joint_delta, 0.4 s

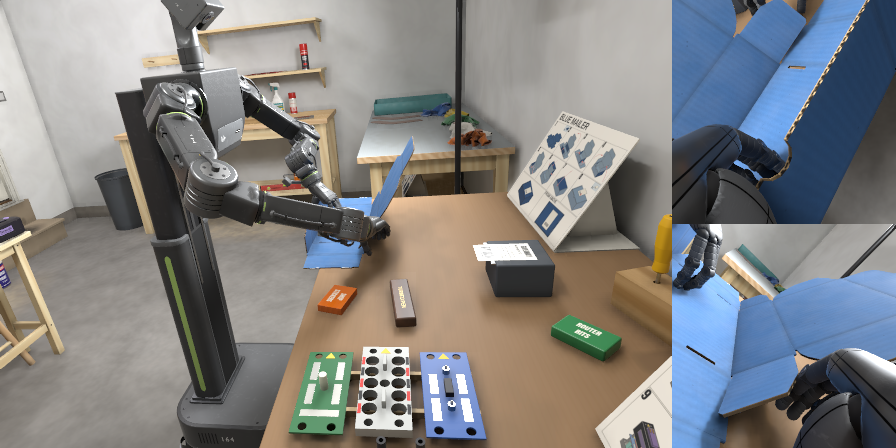R joints 48 50 -73 74 140 -43 -93, 530 -191 890, 13 38 -92, 28 87 40, 42, tips 13 12 105, 17 66 105, 3 67 106, -10 68 102, -23 70 92. L joints 43 34 -85 122 17 -77 65, 367 23 878, -9 4 -100, -91 40 10, 73, tips 13 3 105, 17 -81 106, 3 -85 104, -10 -77 102, -24 -78 90. Torso joints 815. Base. Camera 619 -1187 1360, -16 91 -38, 99 14 -10

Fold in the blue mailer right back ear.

R434582517677500602519501t500499500i502501501m500500500r500500500l500500500 L501494498481522502491498t500499500i501500500m500504502r500499500 T499 B500500500
